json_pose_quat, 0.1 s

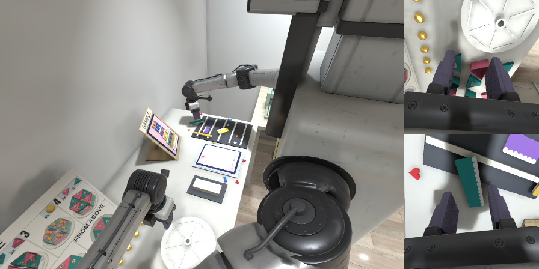R 549 -478 58, -18 -3 -98, -54 84 8, 44. L 354 193 184, 0 0 -100, -100 -6 0, 44. Base. Camera 111 383 763, 32 -67 -67, -92 -40 -4
{"right": {"position": [0.549, -0.478, 0.058], "rotation": [0.089, 0.285, -0.954, -0.013], "gripper": 0.044}, "left": {"position": [0.354, 0.193, 0.184], "rotation": [0.000, 0.729, -0.685, 0.000], "gripper": 0.044}, "base": [0.000, 0.000, 0.000]}

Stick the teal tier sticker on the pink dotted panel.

{"right": {"position": [0.549, -0.478, 0.055], "rotation": [0.086, 0.290, -0.953, -0.016]}}
